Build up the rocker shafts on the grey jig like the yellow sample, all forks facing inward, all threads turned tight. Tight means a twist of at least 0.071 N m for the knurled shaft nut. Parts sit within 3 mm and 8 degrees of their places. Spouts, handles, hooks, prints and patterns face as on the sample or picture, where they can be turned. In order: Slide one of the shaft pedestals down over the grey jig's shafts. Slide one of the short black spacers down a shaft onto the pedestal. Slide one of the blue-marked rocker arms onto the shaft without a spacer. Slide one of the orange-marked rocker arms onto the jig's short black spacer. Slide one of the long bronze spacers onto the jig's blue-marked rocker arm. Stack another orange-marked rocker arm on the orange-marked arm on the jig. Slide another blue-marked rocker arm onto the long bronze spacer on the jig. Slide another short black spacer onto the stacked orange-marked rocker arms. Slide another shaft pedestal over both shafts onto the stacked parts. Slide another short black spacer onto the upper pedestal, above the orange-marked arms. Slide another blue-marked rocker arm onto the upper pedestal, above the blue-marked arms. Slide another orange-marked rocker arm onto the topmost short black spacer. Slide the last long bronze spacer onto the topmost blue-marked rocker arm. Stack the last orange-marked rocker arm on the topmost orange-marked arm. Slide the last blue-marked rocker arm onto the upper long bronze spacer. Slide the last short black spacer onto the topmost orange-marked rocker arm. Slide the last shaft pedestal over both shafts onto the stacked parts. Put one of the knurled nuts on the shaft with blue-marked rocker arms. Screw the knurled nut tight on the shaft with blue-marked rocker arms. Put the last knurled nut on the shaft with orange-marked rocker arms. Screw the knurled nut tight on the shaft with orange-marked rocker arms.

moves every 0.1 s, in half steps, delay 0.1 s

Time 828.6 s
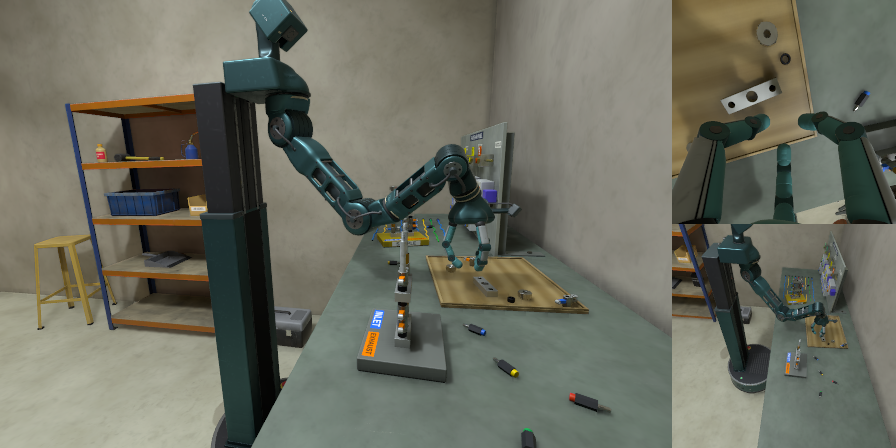C513 R584568431502599486421492439040t500472652i524514653m476514652e521543459

R559502590506452503500
R556502592508452503500
R552502593508452503500
R547502596508452503500
R543506597509452504500
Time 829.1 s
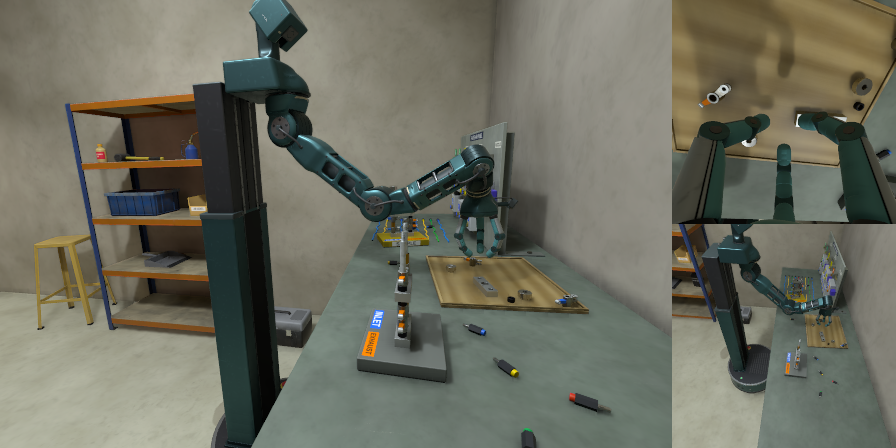C513 R600568456503600492458494410040t500472652i524514653m476514652e533536467

R535514596511450506500
R526522588509450506500
R511534561506462503500
R500540531504478503500
R496528511502490500500
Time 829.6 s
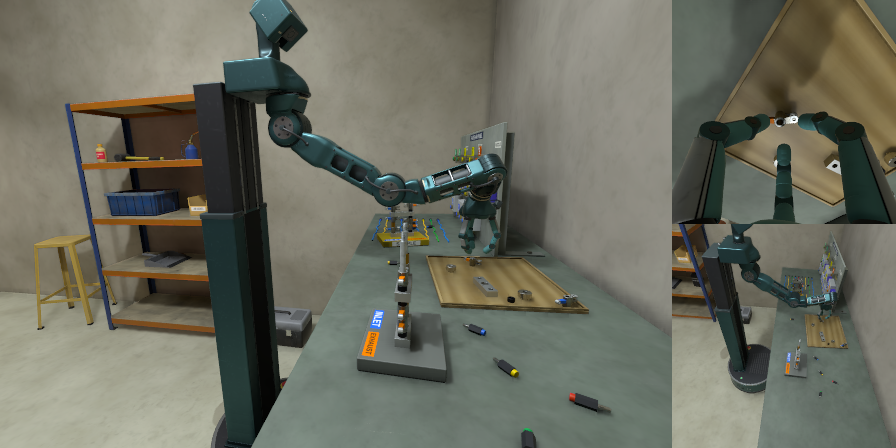C513 R606575478500600499497499400040t500472652i524514653m476514652e543528476

hold
hold
hold
hold
hold
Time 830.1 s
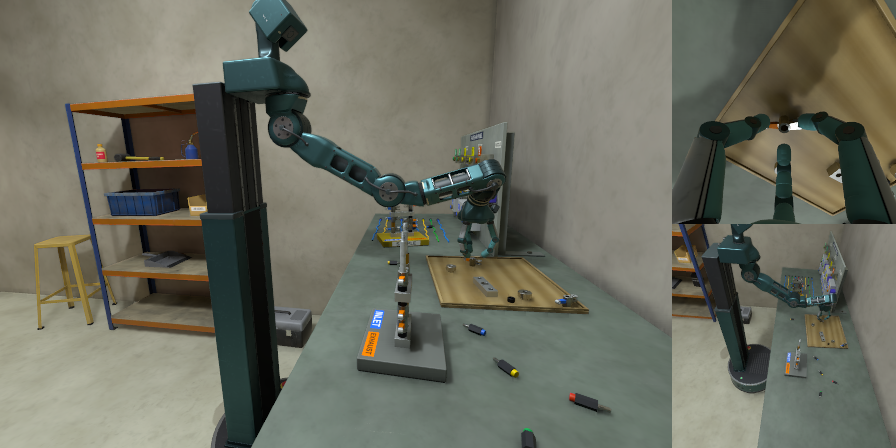C513 R606577478500600500500500400040t500472652i524514653m476514652e542528477

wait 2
R500508500500496500500
R500516500500492502500
R502520500500492502500
R502522500500492500500
R502520500
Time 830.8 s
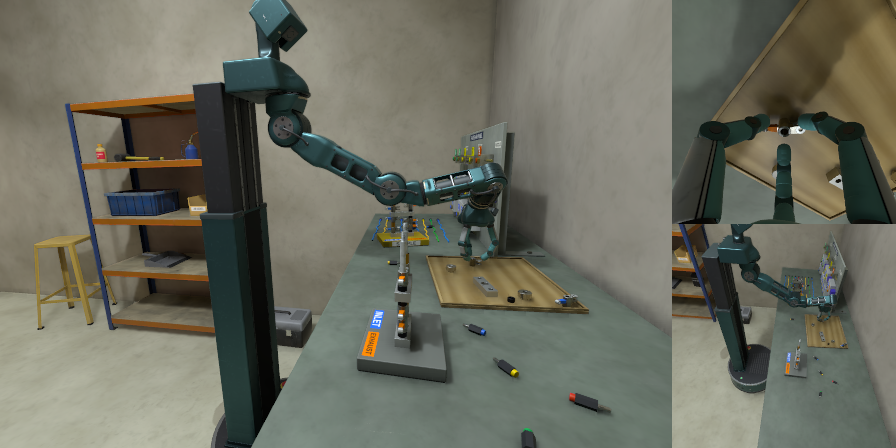C513 R606580478499600500504500400040t500472652i524514653m476514652e543527477

R500516500
R500510500
hold
hold
hold
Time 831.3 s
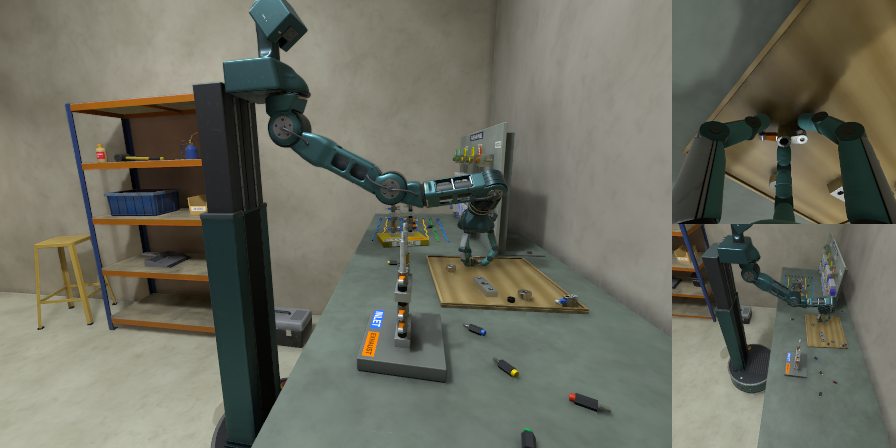C513 R606583478500600500506500400040t500472652i524514653m476514652e544526477

R500500500500502500500t500505500i495497500m505497500
R500500500500506500500t500511500i490494500m509495500
R498500500500510500500t500507500i495497500m505497500
R498498498500510500500t500502500i496498499m503498499
R498500498500506500500t500502499i496498498m504498498
R500500500m504498499
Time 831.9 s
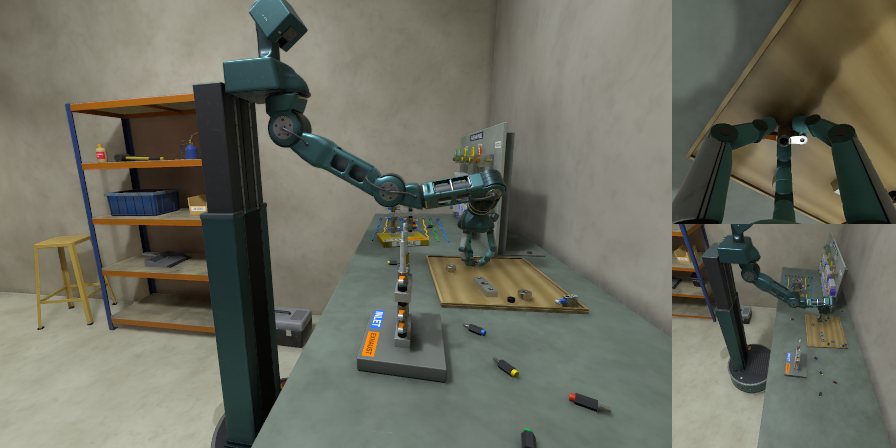C513 R606583478500600500500500400024t500480652i518510653m482510652e542528477

hold
hold
hold
hold
R500494500
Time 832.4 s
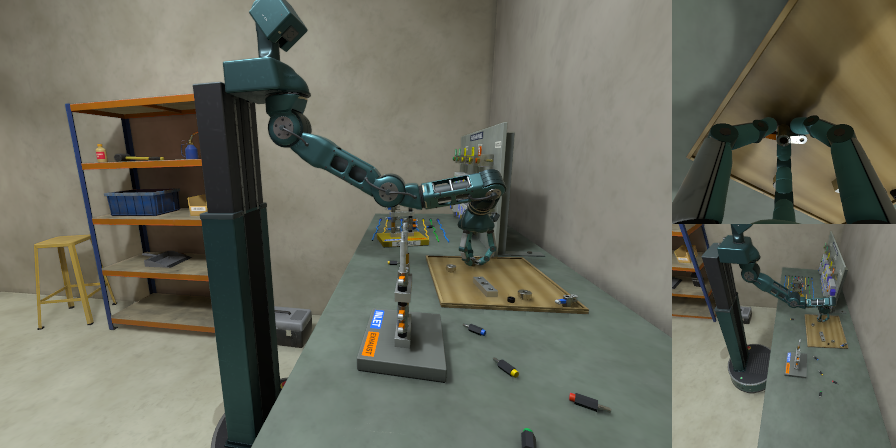C513 R606583478500600500499500400021t500481652i516509652m483510652e542528477

R500484498498500498500
R511458486495496493500
R522436467489490484500
R536440439479482470500
R542460414471474460500
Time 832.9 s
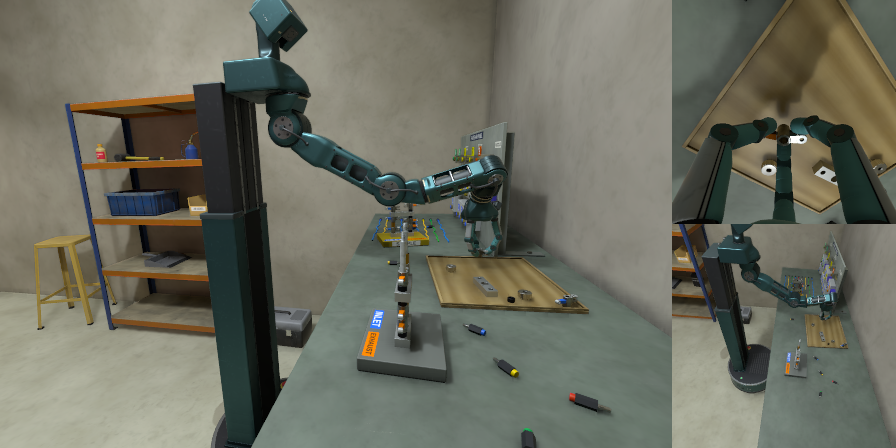C513 R610573473509599494504493400021t500481652i515509652m483510652e543527476

R539470399465466459500
R532472394462462463500
R522474390461458470500
R514476391460456476500
R503482405464460485500
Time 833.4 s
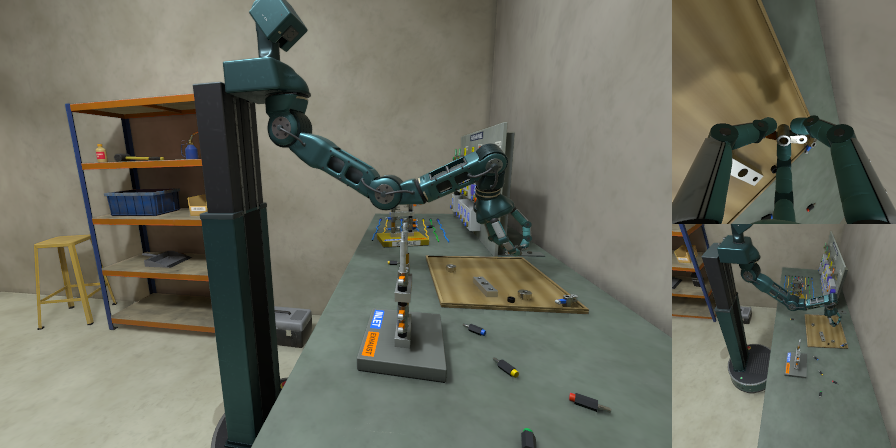C513 R620565444547584473529457415021t500481652i515509652m483510652e540529469

R495490426473468493500
R495496458484482497500
R498500487494494499500
R500500502
hold
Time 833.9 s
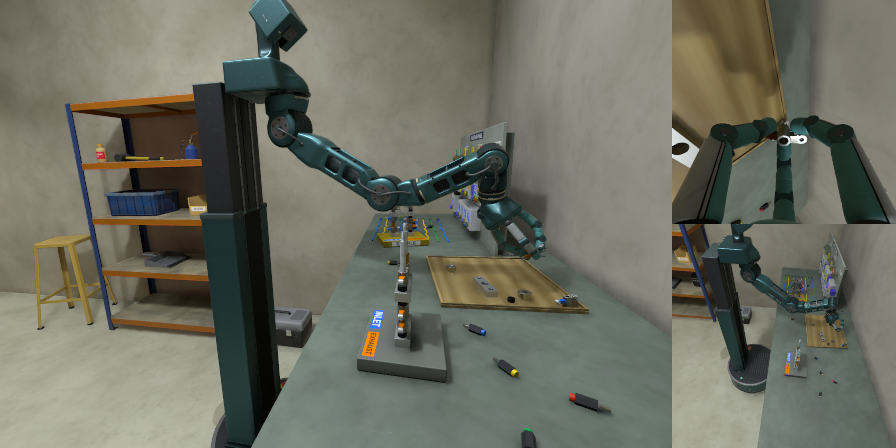C513 R619563431557576470542441430021t500481652i515509652m483510652e537529463

hold
R500494500
R500484500e500484500
R500470500e500468500
R500460502e500458500
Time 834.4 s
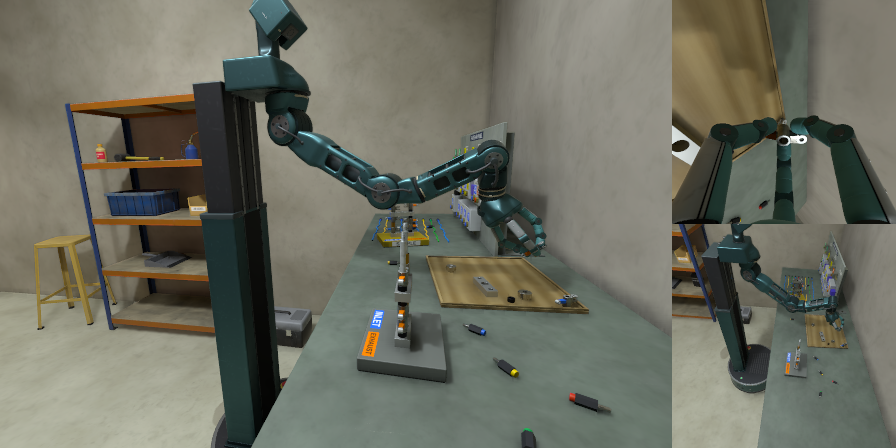C513 R620560431557576470541441430021t500481652i515509652m483510652e537527463

R500452502e502456500
R500446500e502456498
R500454500e502460500
R500462500e500462500
R500464500e500462500
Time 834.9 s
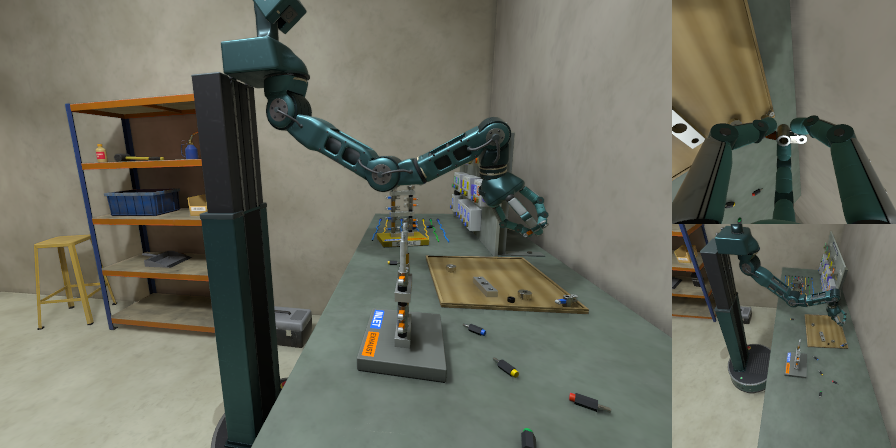C513 R620548431557576470541442430021t500481652i515509652m483510652e538516463

R500462500e500460500
R500458500e500458500
R498458500e500458500
R498458500e500458500
R500460500e500458500
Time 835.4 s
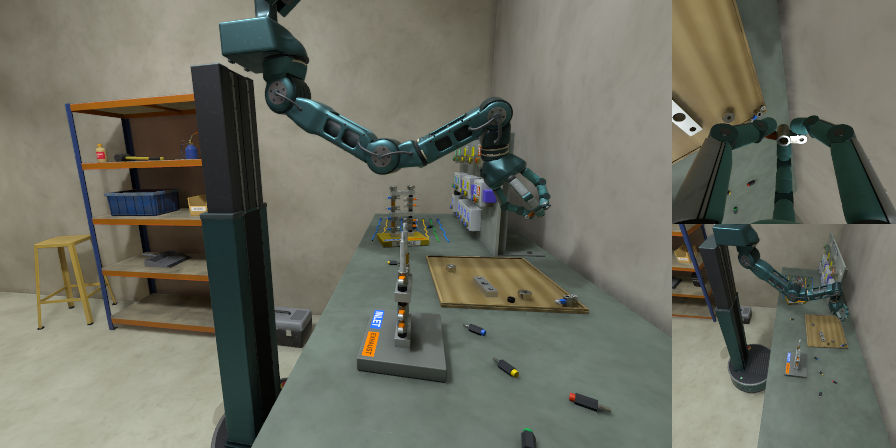C513 R619536431557576470541442430021t500481652i515509652m483510652e538505463

R500458500e500458500
R500456500e500458500
R500458500e500460500
R500462500e500460500
R500462502e500460502
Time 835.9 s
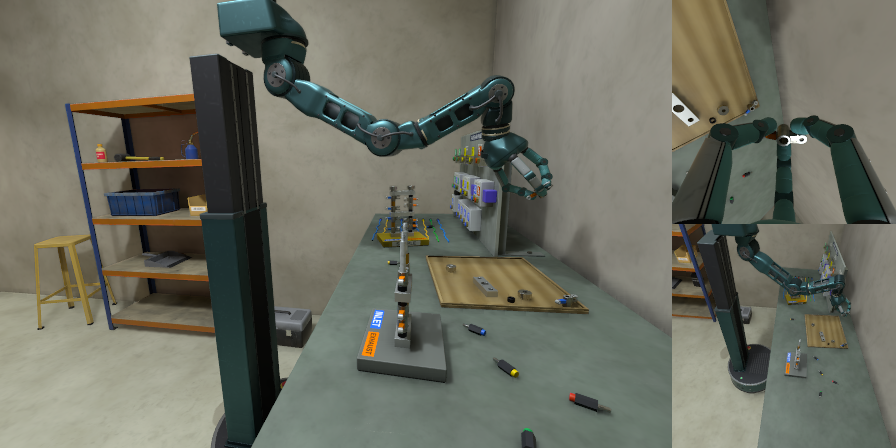C513 R620525431557576470541442430021t500481652i515509652m483510652e538493463

R500466502e498460502
R500476500e498468502
R500488500
hold
R500498500
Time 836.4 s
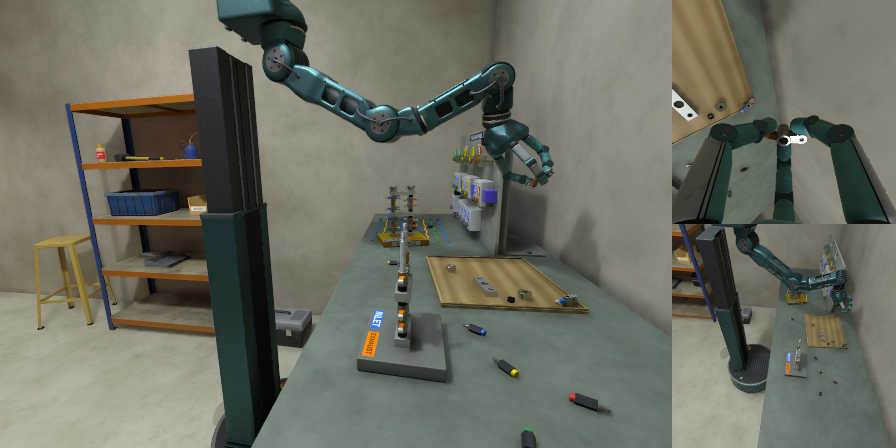C513 R619519431557576470541442430021t500481652i515509652m483510652e537485463

hold
hold
R484516477491486502500
R466536453482472507500
R445550433475460512500
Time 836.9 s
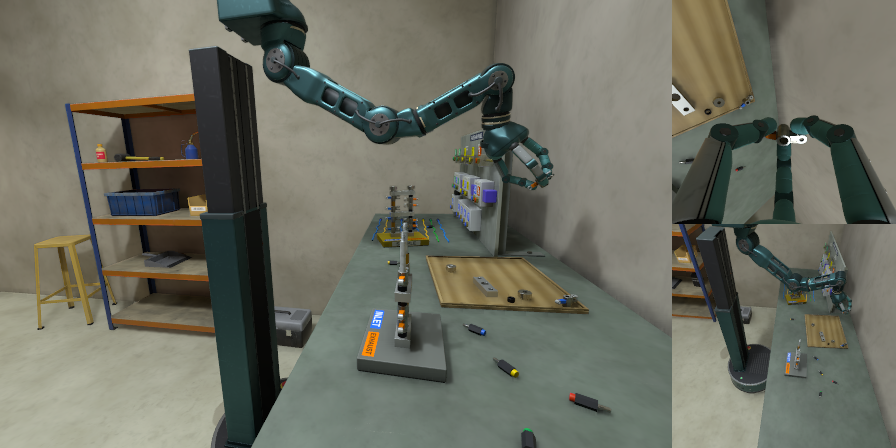C513 R616523426558576471550438439021t500481652i515509652m483510652e535487461

R431552420469450513500
R420544416468446517500
R413532421470446519500
R408518424472444521500
R404508427475444524500
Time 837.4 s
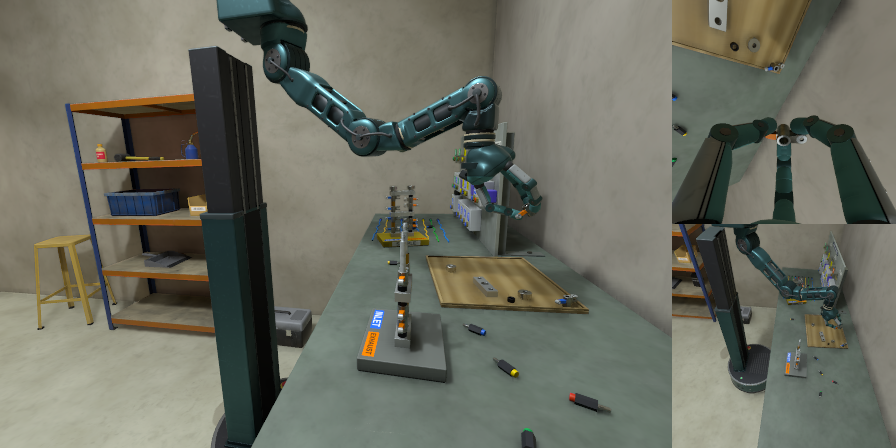C513 R597533407560577478576437483021t500481652i515509652m483510652e526493455

R401496431479448527500
R398486435482450529500
R399478439486450532500
R399474441490452535500
R398470445493454537500
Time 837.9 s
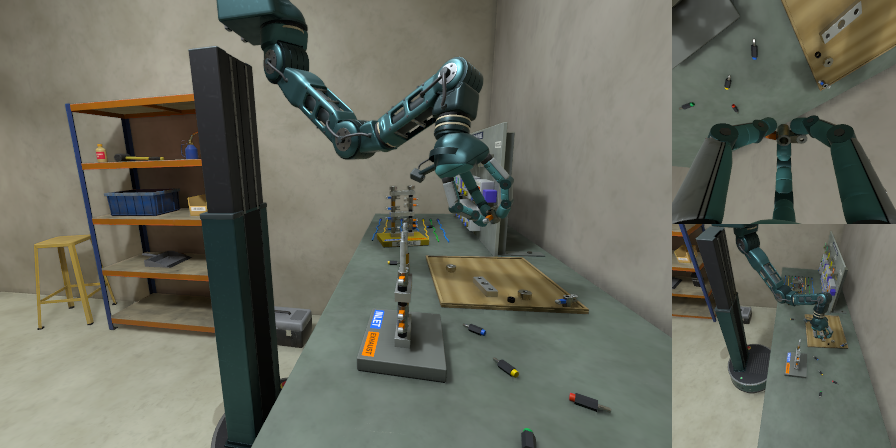C513 R569531388545589491586460533021t500481652i515509652m483510652e517494447

R396468446495454540500
R398468449496456542500
R399470453496458542500
R411476463499464538500
R429484475500472531500
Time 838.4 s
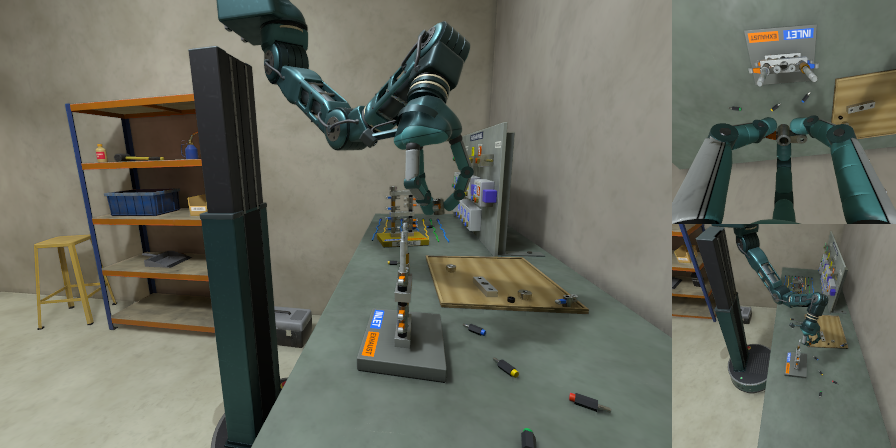C513 R538522374508600500572494569021t500481652i515509652m483510652e511488437

R460492487499484518500
hold
R500500502500500502500
R502500502
hold
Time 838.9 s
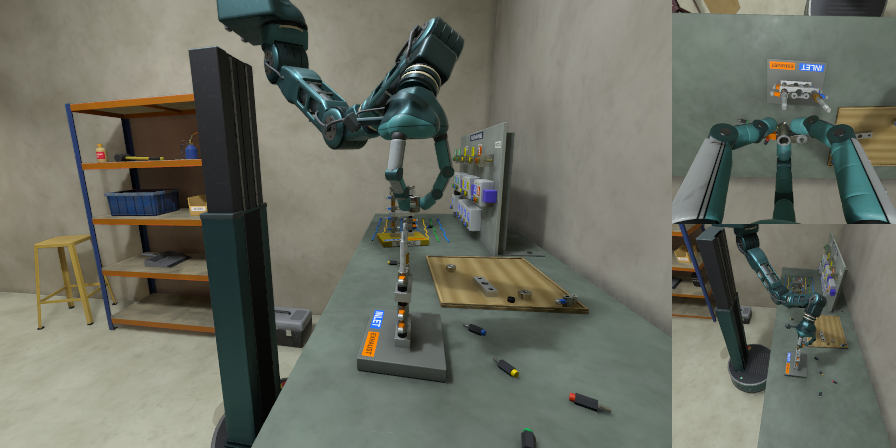C513 R532521372500600500567500574021t500481652i515509652m483510652e510488436

hold
hold
R493506503
R487514504500500498500
R483522505503500496500
R483524505
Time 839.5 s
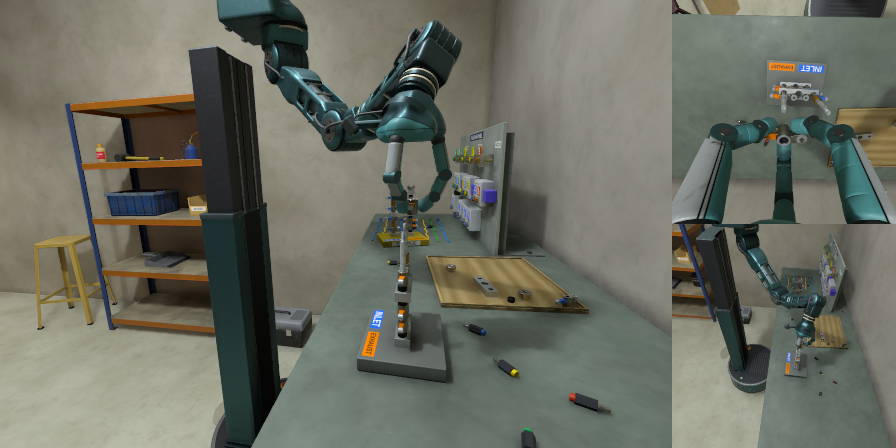C513 R531523372500600500567500574021t500481652i515509652m483510652e509490437

R487526504502500498500
R494522501
R498512500
hold
hold
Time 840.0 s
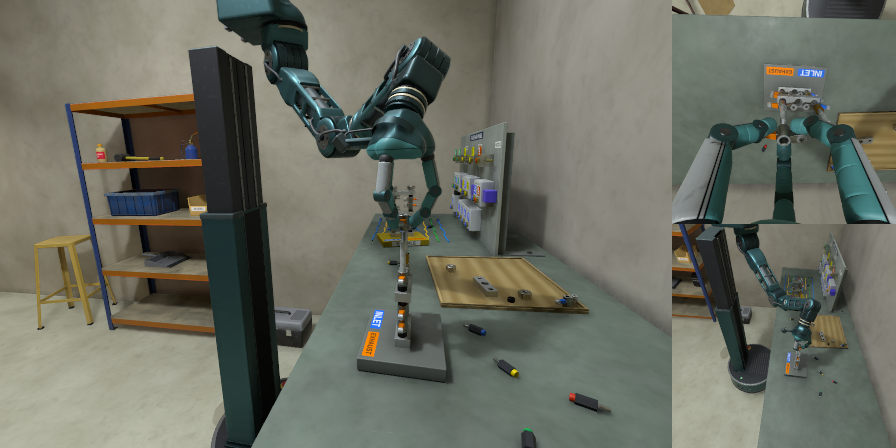C513 R528529373502600502567497574021t500481652i515509652m483510652e507493438

hold
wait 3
R502502500
R502506500498502502500
R500512500
R500516500
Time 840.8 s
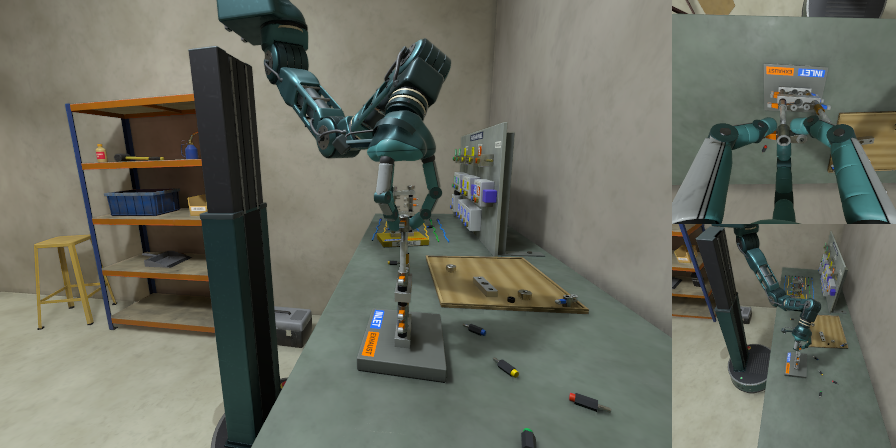C513 R528529373501600501567498574021t500481652i515509652m483510652e507493438

R500516500
R500516500
R500516500
R500512500
hold
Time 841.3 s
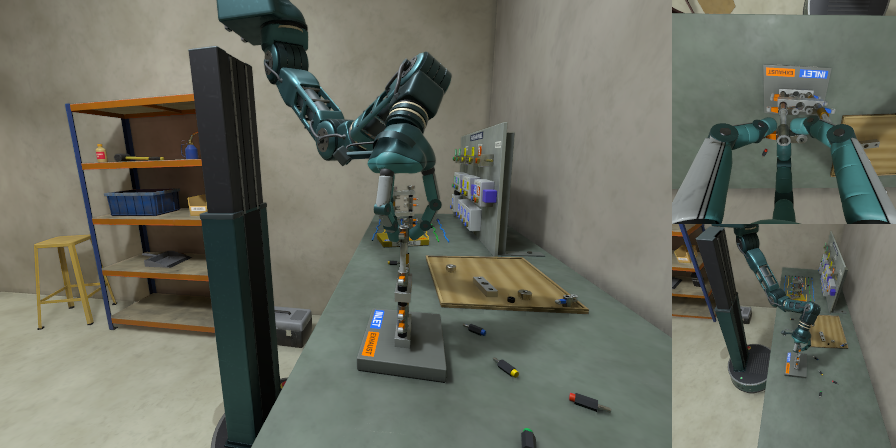C513 R528534373501600501568499574021t500481652i515509651m483510652e506495439

hold
hold
R500512500
R500526500
R502536502
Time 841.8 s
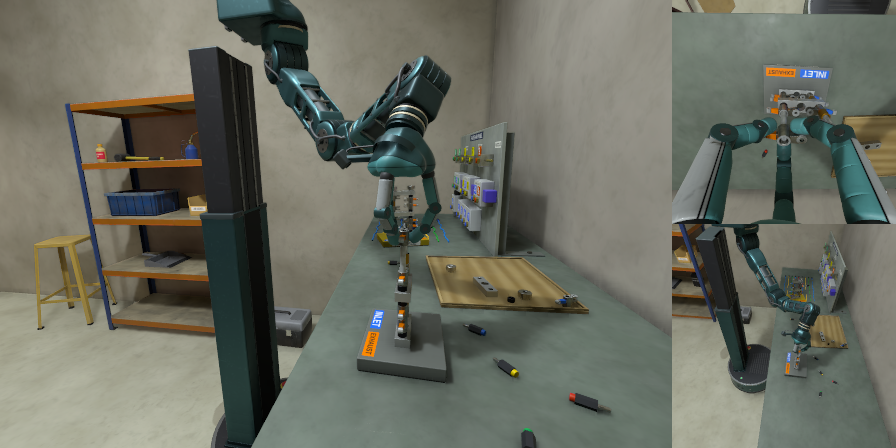C513 R528535373501600501568499574021t500481652i515509651m483510652e506495439

R502538500
R502534500
R500526500
R500518500
R502510500
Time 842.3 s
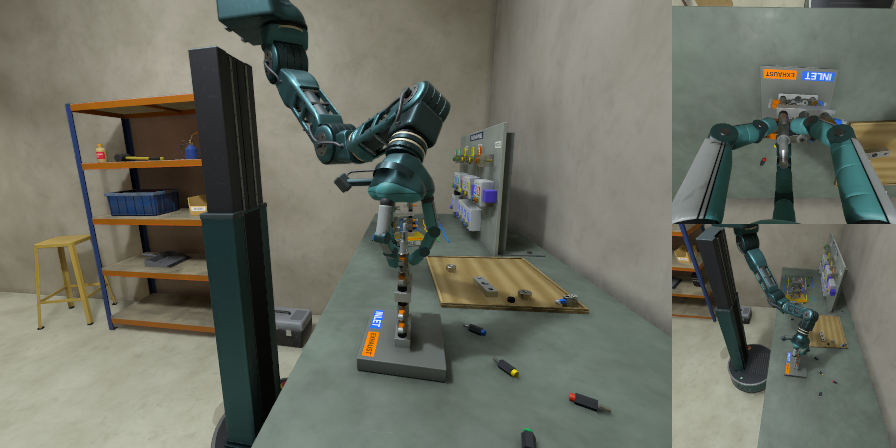C513 R528545373501600501568499574021t500481652i515509651m483510652e505497441

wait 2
R500500500
hold
Rm502499499
Rt500498500i502501500m499501499
Rt500492501i507504501m494504500
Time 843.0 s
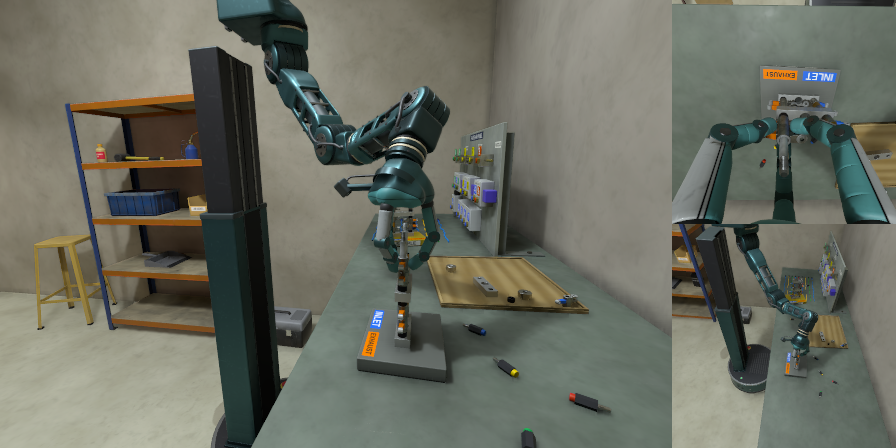C513 R528546373501600501568499574021t500481652i515509651m483510652e505497441

Rt500489500i511506501m491505500
Rt500490501i510506501m491505501
Rt500495500
hold
hold
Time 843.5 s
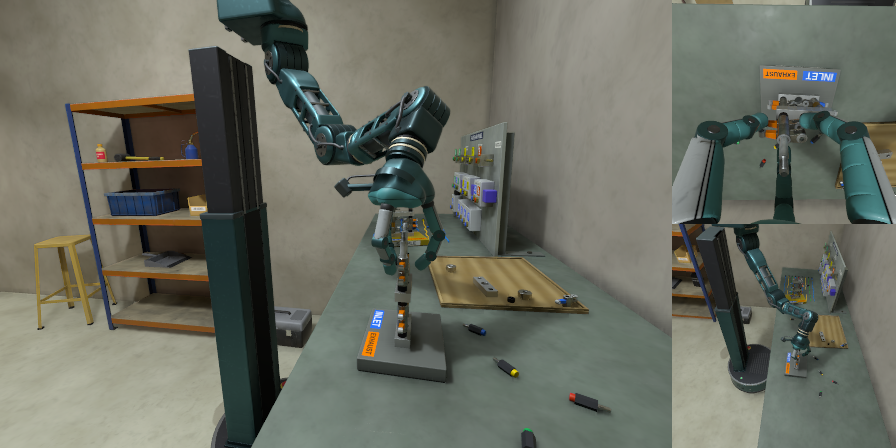C513 R528546373501600501568499574045t500469653i527515653m474515653e505497441

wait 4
R500494500
R500480500
R500460500
R500434500
R504412503
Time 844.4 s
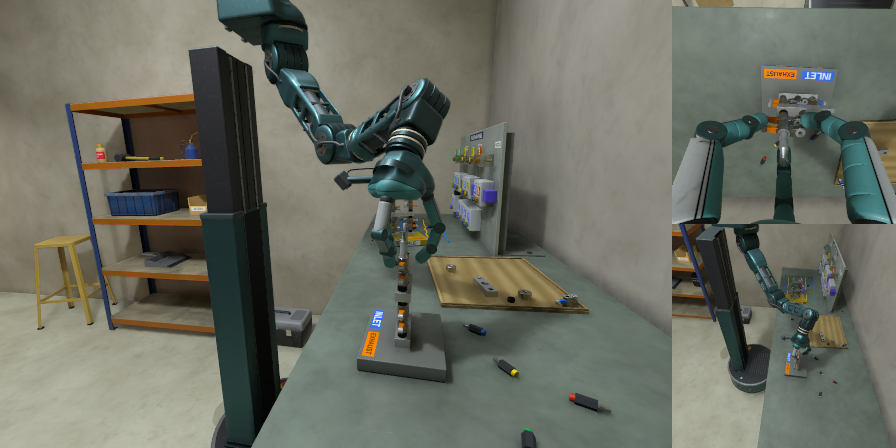C513 R528542373501600501568499574045t500469652i527516653m473515653e506496440

R524404511500494498500
R549408519499486496500
R574426530497480493500
R592444539495474493500
R603458545496472491500
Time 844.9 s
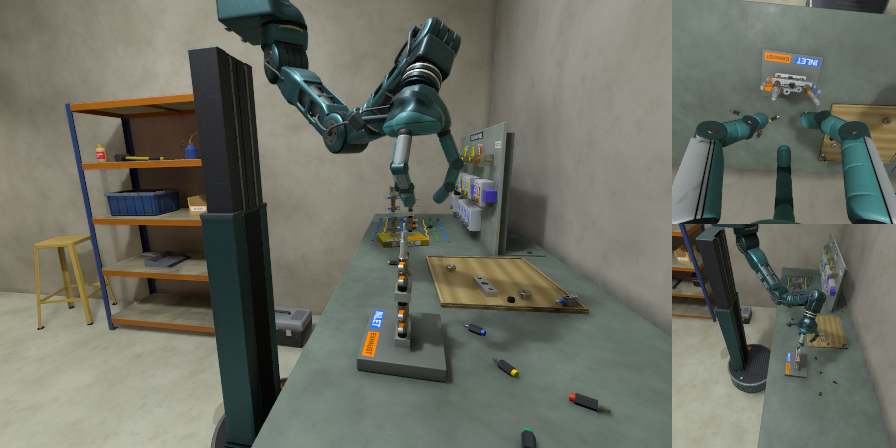C513 R541517378505600499559498581045t500469652i527516653m473515653e515489440

R605462548496472491500
R603466549496470491500
R600466551496470491500
R600468553496470491500
R600468555496470491500
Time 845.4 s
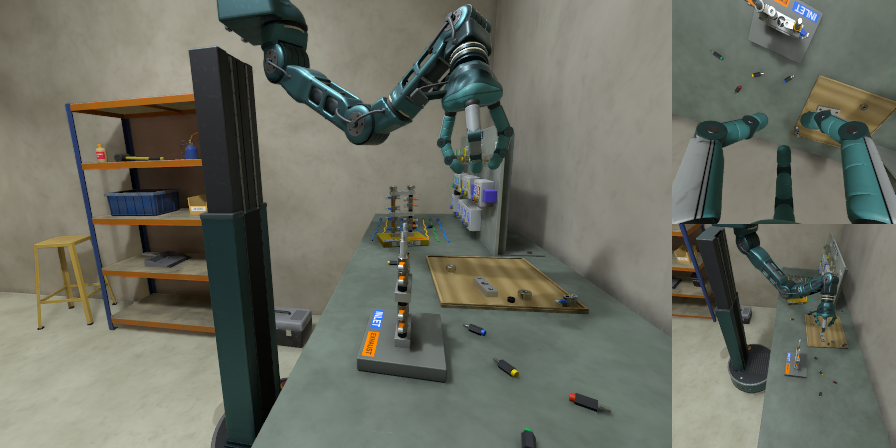C513 R566508390512599497537498593045t500469652i527516653m473515653e525486446

R597466559496472491500
R595464560496472491500
R594466564498470491500
R590466563498470491500
R577472557499476492500
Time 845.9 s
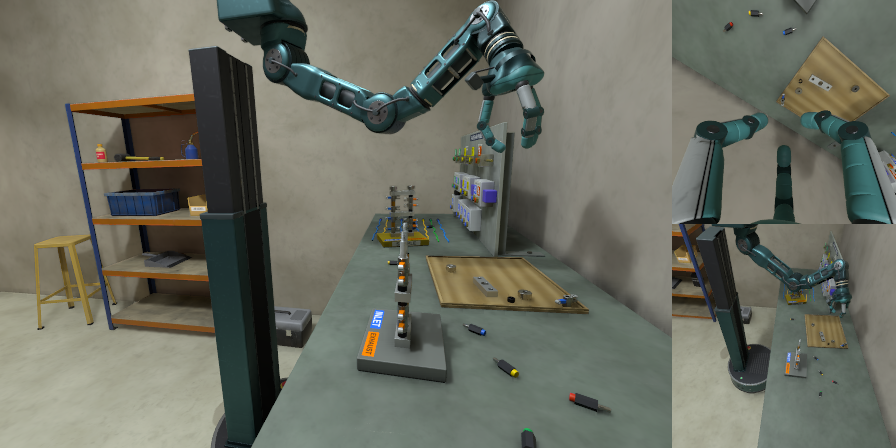C513 R596498408521598498506500600045t500469652i527516653m473515653e538477456

R559478545499482494500
R532488524499490496500
R509496508
hold
hold
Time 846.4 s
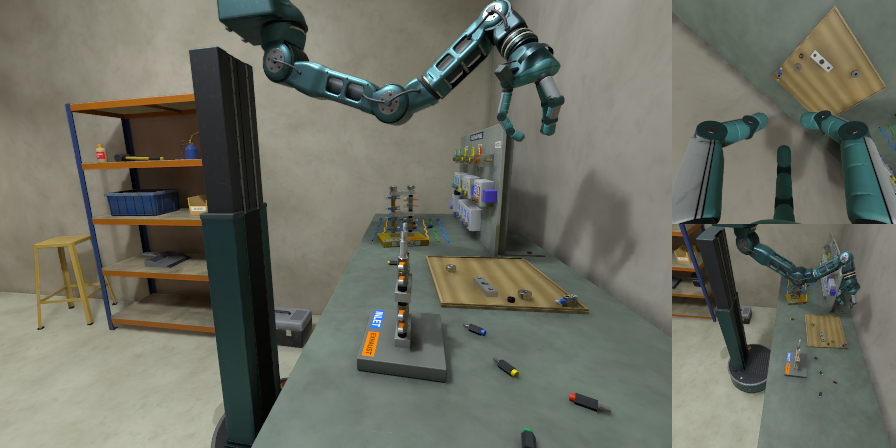C513 R606494416525597500495501600046t500469652i527516653m473515653e542474459

hold
hold
B496500500
B485500500
B470500500
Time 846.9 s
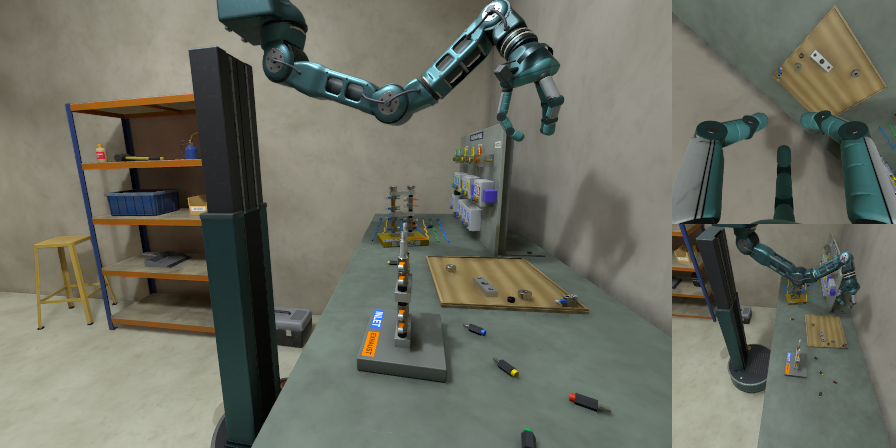C513 R606494416525597500495501600046t500469652i527516653m473515653e539474459

B457500500
B448500500
B444500500
B446500500
B453500500
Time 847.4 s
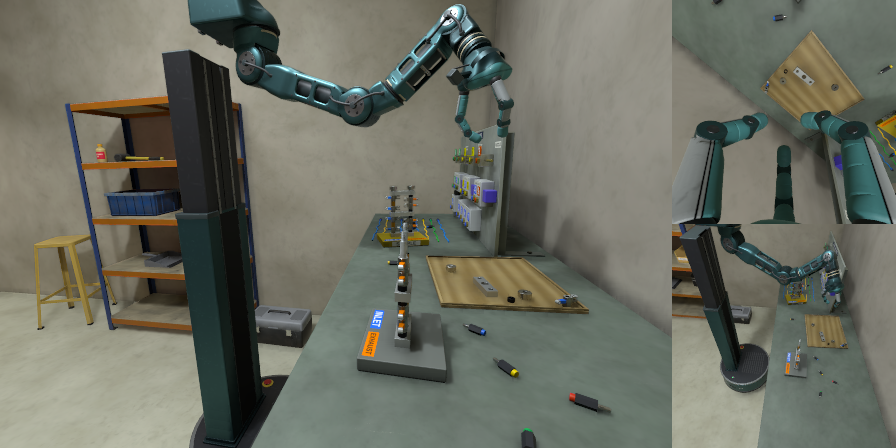C513 R583493421525597500495501600046t500469652i527516653m473515653e519474464

B465500500
B480500500
B494500498
B501500490
B502500476
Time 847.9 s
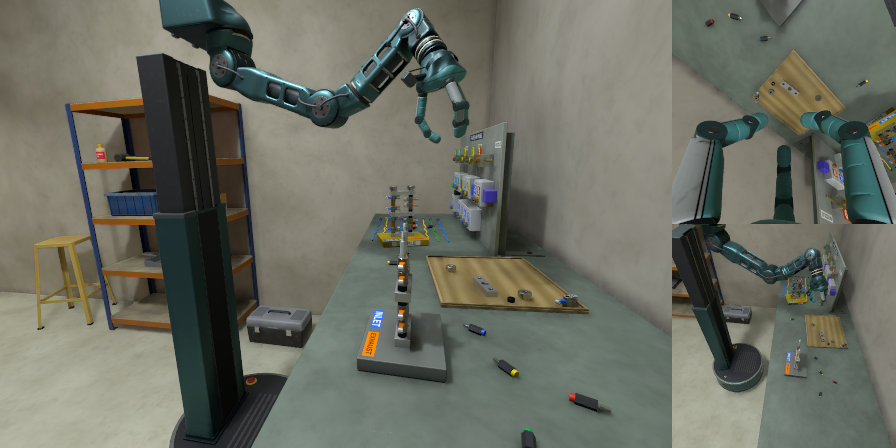C513 R566493425526597500496501600046t500469652i527516653m473515653e503474467

R503502496 B500500462
B500500451
R489494496 B500500442
B500500433
R500502498 B499500428
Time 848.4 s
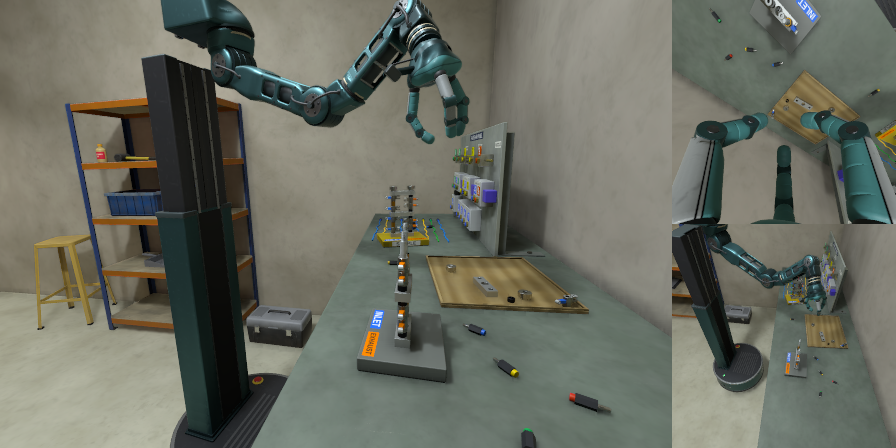C513 R553494402525597496510501599046t500469652i527516653m473515653e496474454

B500500425
B500500424
B500500426
B500500431
B500500437
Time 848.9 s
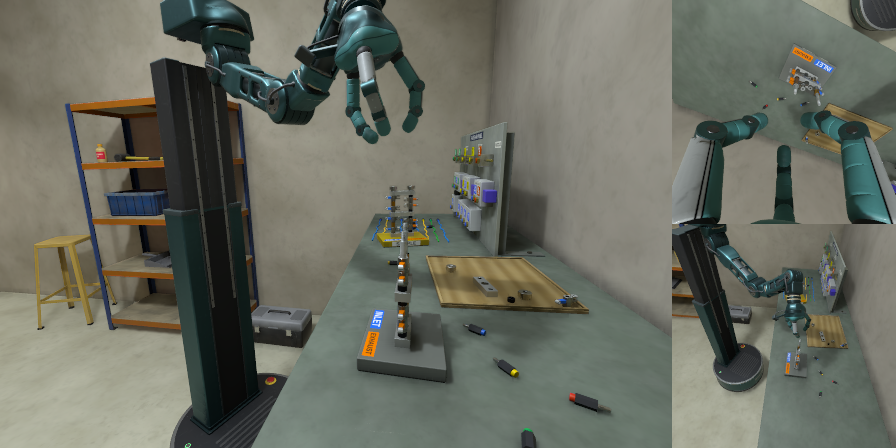C513 R515494364522597489540501592046t500469652i527516653m473515653e474474430

B500500445
B500500455
R504500503 B500500467
R504500503 B500500480
B501500492
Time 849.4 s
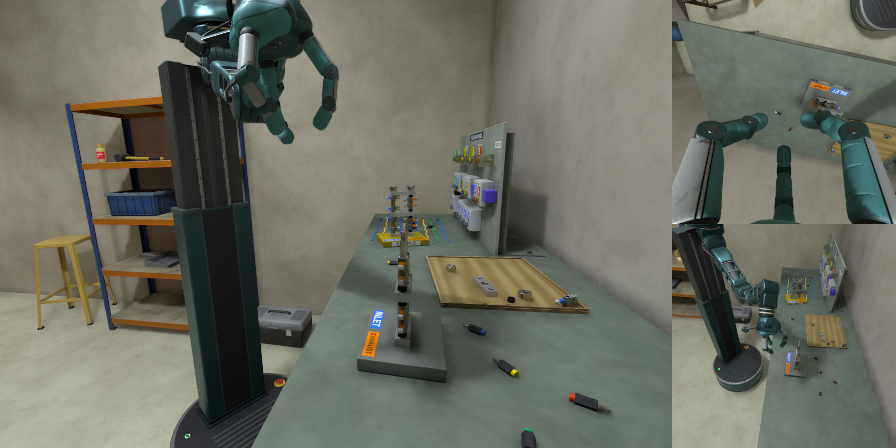C513 R489494350521597485555501584046t500469652i527516653m473515653e462474423

R504498503 B509500499
B522500502
B536500501
R510510488 B548500501
B556500501
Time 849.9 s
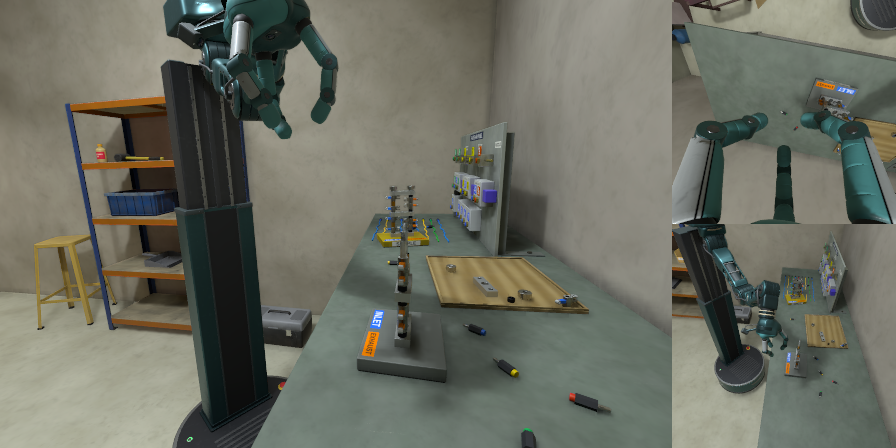C513 R492492344521597484556501583046t500469652i527516653m473515653e467474416

B560500501
B559500500
B555500500
B546500500
B535500501
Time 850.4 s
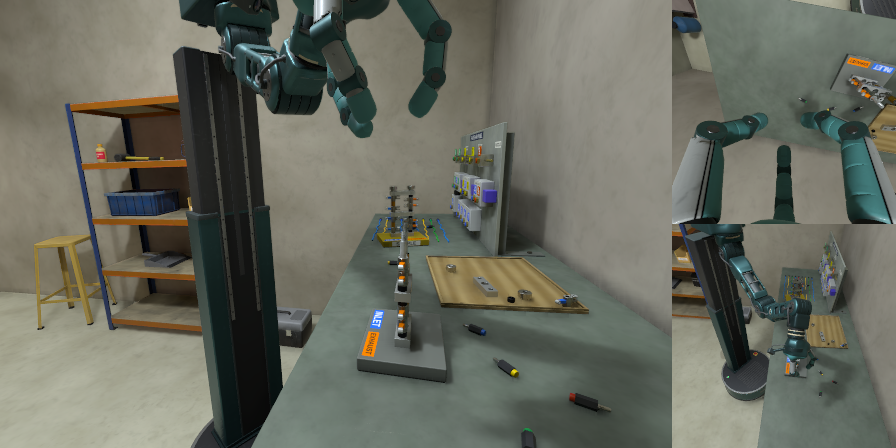C513 R514494318520597485556501583046t500469652i527516653m473515653e487474392

B521500500
B508500502
B500500509
B499500521
R499496506500498500500 B500500534
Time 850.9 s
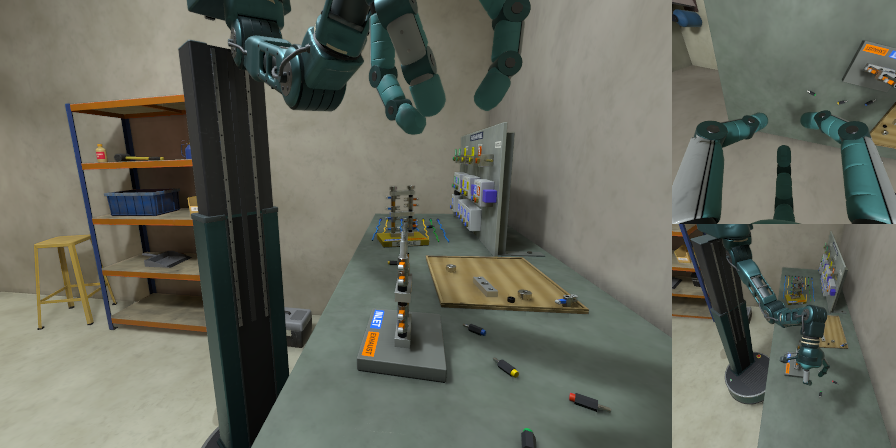C513 R523494311520597486555501584046t500469652i527516653m473515653e495474385

R508502499 B500500546
B500500557
R506502499 B500500565
R501498504 B500500571
B500500574
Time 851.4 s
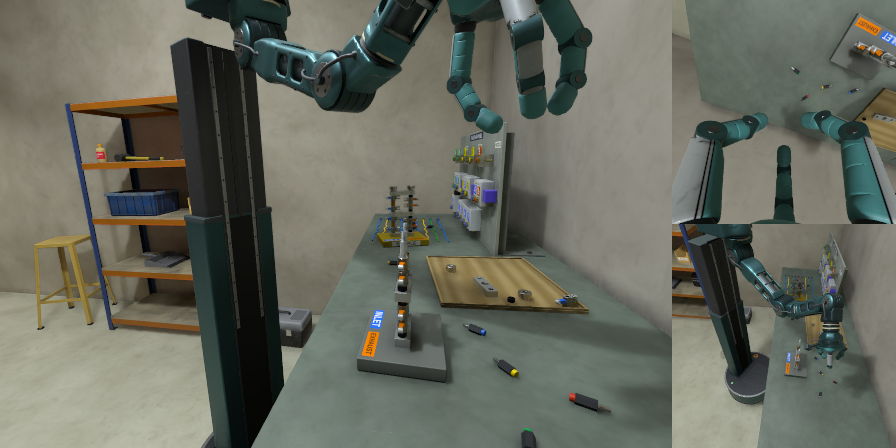C513 R550494328522597490538501593046t500469652i527516653m473515653e510473395

B500500575
B500500574
B500500571
B500500565
B500500557
